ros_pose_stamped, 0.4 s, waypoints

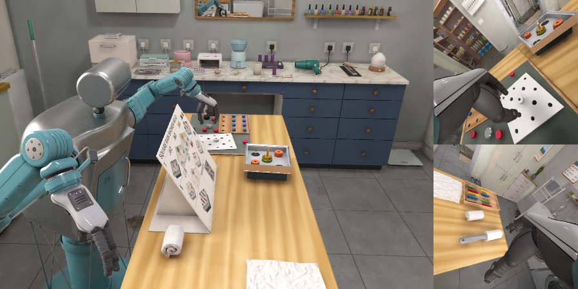R 465 -553 1071, 0 0 -100, 87 -50 0, 96, tips 15 -12 123, 21 106 124, 4 106 125. L 405 437 944, 0 0 -100, -93 -36 0, 25, tips 15 -19 124, 15 -75 126, 7 -43 74. Base. Camera 836 -1047 1588, -23 87 -44, 97 26 1
right_pose: {position: {x: 0.4654, y: -0.5525, z: 1.0714}, orientation: {x: -0.866, y: -0.499, z: 0.002, w: 0.001}}
right_gripper: {position: 0.0960}
right_thumb: {thumb_x: 0.0150, thumb_y: -0.0120, thumb_z: 0.1231}
right_index: {index_x: 0.0212, index_y: 0.1056, index_z: 0.1243}
right_middle: {middle_x: 0.0040, middle_y: 0.1063, middle_z: 0.1253}
left_pose: {position: {x: 0.4049, y: 0.4369, z: 0.9436}, orientation: {x: -0.825, y: 0.565, z: -0.001, w: 0.000}}
left_gripper: {position: 0.0248}
left_thumb: {thumb_x: 0.0146, thumb_y: -0.0190, thumb_z: 0.1244}
left_index: {index_x: 0.0148, index_y: -0.0747, index_z: 0.1256}
left_middle: {middle_x: 0.0067, middle_y: -0.0430, middle_z: 0.0737}
base: {forward: 0.0000, left: 0.0000, turn_left: 0.000}

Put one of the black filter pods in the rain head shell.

right_pose: {position: {x: 0.4659, y: -0.5526, z: 1.0719}, orientation: {x: -0.866, y: -0.500, z: 0.000, w: 0.000}}
left_pose: {position: {x: 0.3061, y: 0.5229, z: 0.9076}, orientation: {x: -0.863, y: 0.504, z: 0.000, w: -0.003}}
left_gripper: {position: 0.0254}
left_thumb: {thumb_x: 0.0147, thumb_y: -0.0189, thumb_z: 0.1244}
left_middle: {middle_x: 0.0067, middle_y: -0.0437, middle_z: 0.0732}
base: {forward: 0.0001, left: 0.0000, turn_left: 0.000}
